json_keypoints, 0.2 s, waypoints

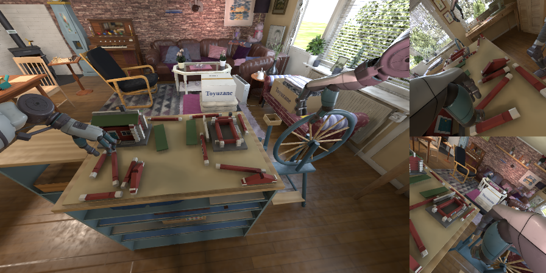R 599 -421 1133, 0 0 -100, 98 18 0, 30, tips 21 33 153, 29 83 154, 5 83 154. L 678 402 942, 1 0 -100, -9 100 0, 30, tips 21 -33 153, 30 -84 155, 5 -83 154. Base. Head -6 42. Camera 213 -9 1414, 74 -8 -67, -11 -99 0
{"right": {"points": [599.6, -420.6, 1253.2, 574.5, -425.0, 1133.3, 623.9, -416.1, 1133.2], "thumb": [21.2, 32.6, 153.0], "index": [29.4, 83.1, 154.2], "middle": [5.3, 83.3, 154.4]}, "left": {"points": [676.5, 402.1, 1062.1, 675.4, 426.7, 942.0, 679.8, 376.5, 942.3], "thumb": [21.2, -32.7, 153.0], "index": [29.9, -83.7, 154.9], "middle": [5.5, -83.4, 154.2]}, "base": [0.0, 0.0, 0.000], "head": [-0.106, 0.735]}

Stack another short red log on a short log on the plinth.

{"right": {"points": [599.1, -420.8, 1252.7, 574.4, -425.4, 1132.7, 623.7, -416.3, 1132.7], "thumb": [21.3, 32.0, 153.0], "index": [29.4, 82.5, 154.6], "middle": [5.3, 83.1, 154.3]}, "left": {"points": [664.3, 438.4, 1040.7, 664.0, 463.7, 920.7, 664.7, 413.2, 920.7], "thumb": [21.4, -32.9, 153.0], "index": [29.9, -83.9, 154.9]}, "base": [0.1, -0.4, 0.000], "head": [-0.110, 0.733]}
